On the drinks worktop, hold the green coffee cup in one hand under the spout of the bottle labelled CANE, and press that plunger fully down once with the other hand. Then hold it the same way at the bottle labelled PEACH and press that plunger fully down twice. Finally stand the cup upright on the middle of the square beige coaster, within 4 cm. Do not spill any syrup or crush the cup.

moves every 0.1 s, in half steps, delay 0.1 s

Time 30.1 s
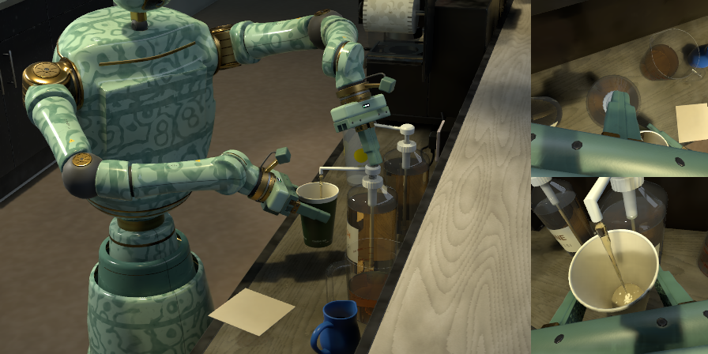C525 R525714661586549517519500402073e406686650 L552686655529588462421499438000e533643747

L504550498
R504502498 L505550498
L505550498
L505552498
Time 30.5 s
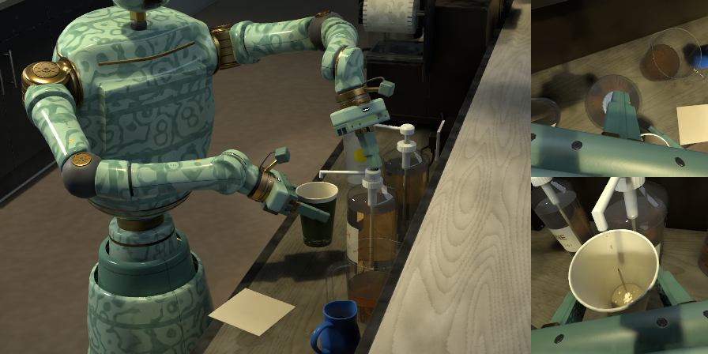C525 R525714661586549516519500402073e406686650 L552687655529587461421499438000e533643747

hold
hold
hold
hold
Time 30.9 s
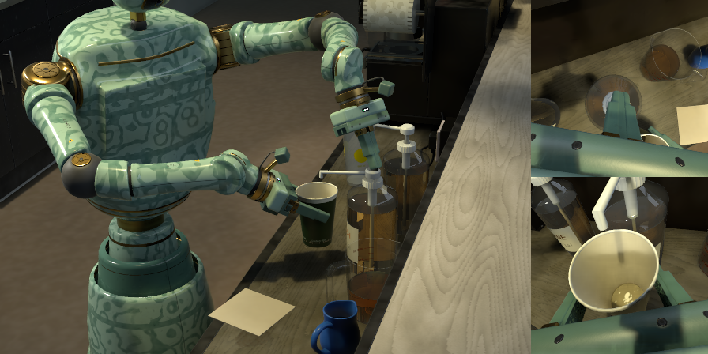C525 R525714661586549516519500402073e406686650 L552687655529587461421499438000e533644747

hold
hold
hold
hold
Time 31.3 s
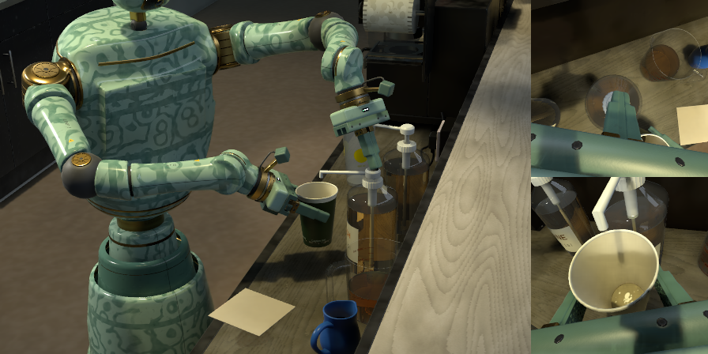C525 R525714661586549516519500402073e406686650 L552687655529587461421499438000e533644747

L504526498
L502502499
L500482500
L498474501
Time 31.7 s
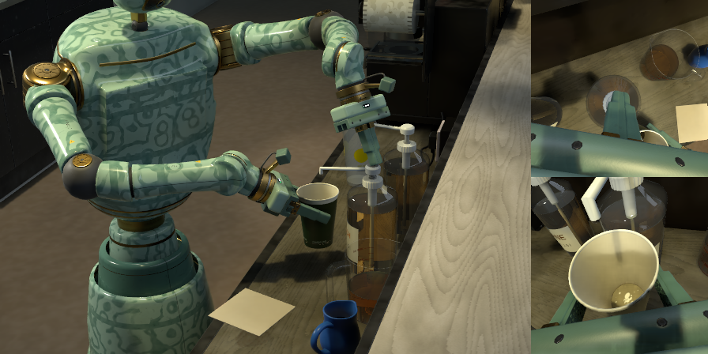C525 R525715661585549517519500402073e406686650 L552684655528588463421499438000e533642747

L498474501
L498480501
L499498503
L500518500
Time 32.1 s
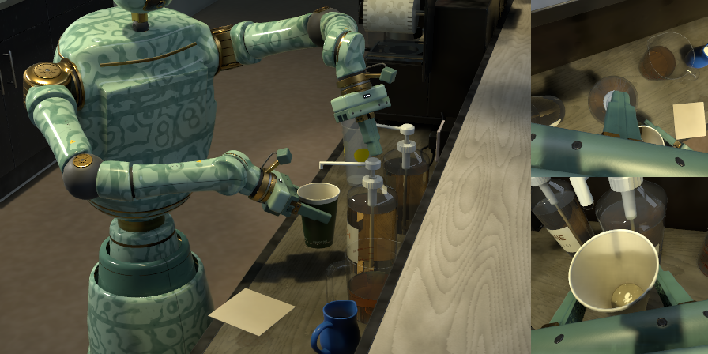C525 R525715661585549517519500402073e406686650 L552680655528589464421499438000e531640746

L502532499
L503536501
L503542501
L504550500
